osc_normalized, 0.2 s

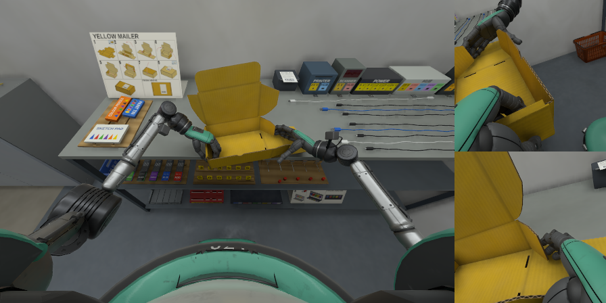R 467 -185 905, 4 84 -55, 100 -1 5, 96, tips 16 -24 115, 21 127 109, 4 122 114, -13 121 112, -28 117 93. L 426 73 873, -38 -13 -92, -6 99 -12, 10, tips 17 -43 122, 22 -68 125, 5 -68 124, -12 -68 120, -28 -68 109. Base. Head 0 50. Camera 99 0 1360, 60 0 -80, 0 -100 0

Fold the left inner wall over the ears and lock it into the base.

[0.009, 0.003, -0.001, 0.000, 0.000, 0.000, -1.00, 0.000, 0.000, 0.000, 0.000, 0.000, 0.000, 0.000, 0.000, 0.000, 0.000, 0.000, 0.000, 0.000, 0.000, 0.000, 0.000, 0.000, 0.000, 0.000, 0.000, 0.000, 1.00, 0.000, 0.000, 0.000, 0.000, 0.000, 0.000, 0.000, 0.000, 0.000, 0.000, 0.000, 0.000, 0.000, 0.000, 0.000, 0.000, 0.000, 0.000, 0.000, 0.000]
